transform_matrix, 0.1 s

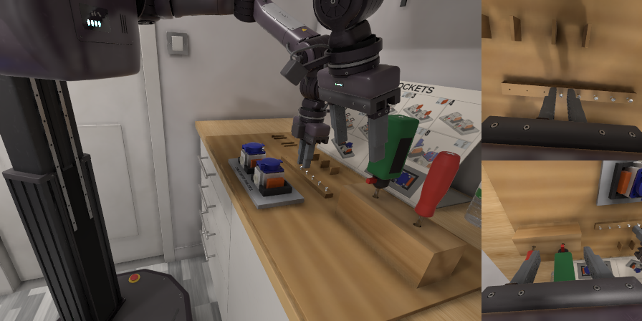R 628 -78 193, 30 16 -94, -49 87 0, 70. L 573 169 44, 0 0 -100, 49 -87 0, 17. Base. Camera 512 -476 317, -17 90 -41, 98 21 5
right matrix: -0.818 -0.492 0.299 0.628 -0.463 0.871 0.164 -0.078 -0.341 -0.004 -0.940 0.193; gripper: 0.070
left matrix: 0.871 0.491 -0.001 0.573 0.491 -0.871 0.001 0.169 0.000 -0.001 -1.000 0.044; gripper: 0.017
base: 0.000 0.000 0.000

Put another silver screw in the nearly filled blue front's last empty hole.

right matrix: -0.818 -0.492 0.298 0.628 -0.464 0.871 0.163 -0.078 -0.340 -0.005 -0.940 0.193
left matrix: 0.871 0.492 0.000 0.574 0.492 -0.871 0.001 0.170 0.001 -0.001 -1.000 0.040
